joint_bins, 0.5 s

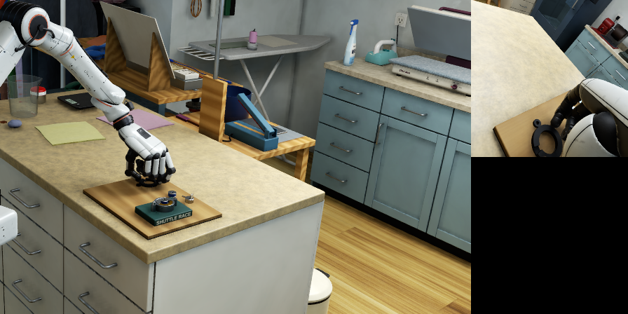R joints 4 39 95 -67 59 98, 676 -173 17, 1 -1 -100, 12 -99 1, 31, tips 21 29 160, 23 101 158, 9 62 105, -14 57 94, -30 56 84. Torso joints 550. Base. Camera -927 -1169 862, 85 38 -36, 44 -89 10

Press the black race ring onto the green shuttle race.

128 127 128 129 128 126 26 129 134 125 129 122 125 128 127 122 128 129 123 128 129 122 128 128 128 128
